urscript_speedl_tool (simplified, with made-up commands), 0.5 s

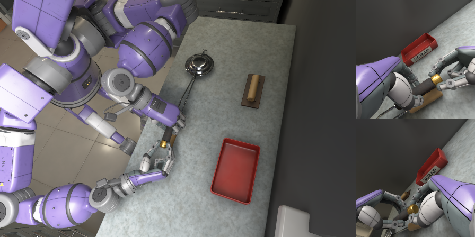R -134 569 193, 34 0 94, 93 16 -33, 14, tips 13 30 124, 24 60 125, 6 57 125, -10 43 56. L -114 562 247, 0 100 0, -94 0 33, 19, tips 15 -28 124, 21 -62 125, 4 -62 125, -13 -62 121. Base. Camera 633, -14 89 44, 99 16 0

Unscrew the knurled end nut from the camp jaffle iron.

right: speedl(in_tool([0.001, 0.001, 0.003, 0.01, 0.00, 0.96]), a=5)
right: rq_move(197)
right: set_thumb([-0.001, -0.028, 0.004])
right: set_index([0.002, 0.019, 0.003])
right: set_middle([0.001, 0.021, 0.005])
right: set_ring([0.000, 0.000, 0.000])
left: speedl(in_tool([0.000, 0.000, 0.000, 0.00, 0.00, 0.00]), a=5)
left: rq_move(245)
left: set_thumb([0.000, 0.000, 0.000])
left: set_index([0.000, 0.000, 0.000])
left: set_middle([0.000, 0.000, 0.000])
left: set_ring([0.000, 0.000, 0.000])
set_base([0.000, 0.000, 0.000])
